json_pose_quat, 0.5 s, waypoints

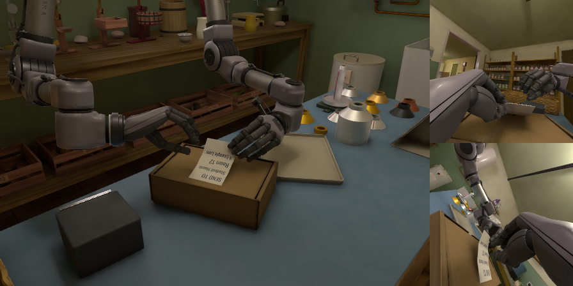R 452 -134 140, 49 59 -64, -3 74 67, 10, tips 15 34 125, 22 59 125, 5 59 125, -12 60 121, -31 61 109. L 487 -35 118, -12 -90 -42, -68 38 -63, 0, tips 15 -39 124, 21 -50 125, 5 -54 126, -12 -56 121, -28 -48 109. Base. Camera 984 -467 471, -71 54 -46, 60 80 0
{"right": {"position": [0.452, -0.134, 0.140], "rotation": [0.243, 0.076, 0.902, 0.349], "gripper": 0.010, "thumb": [0.015, 0.034, 0.125], "index": [0.022, 0.059, 0.125], "middle": [0.005, 0.059, 0.125], "ring": [-0.012, 0.060, 0.121], "little": [-0.031, 0.061, 0.109]}, "left": {"position": [0.487, -0.035, 0.118], "rotation": [0.243, 0.280, -0.794, 0.482], "gripper": 0.000, "thumb": [0.015, -0.039, 0.124], "index": [0.021, -0.050, 0.125], "middle": [0.005, -0.054, 0.126], "ring": [-0.012, -0.056, 0.121], "little": [-0.028, -0.048, 0.109]}, "base": [0.000, 0.000, 0.000]}

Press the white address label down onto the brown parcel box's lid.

{"right": {"position": [0.481, -0.115, 0.108], "rotation": [0.243, 0.077, 0.902, 0.349], "index": [0.021, 0.059, 0.126], "middle": [0.005, 0.059, 0.126]}, "left": {"position": [0.484, -0.030, 0.106], "rotation": [0.246, 0.274, -0.793, 0.486], "thumb": [0.016, -0.046, 0.122], "index": [0.020, -0.044, 0.122], "middle": [0.005, -0.053, 0.126], "little": [-0.029, -0.048, 0.109]}}
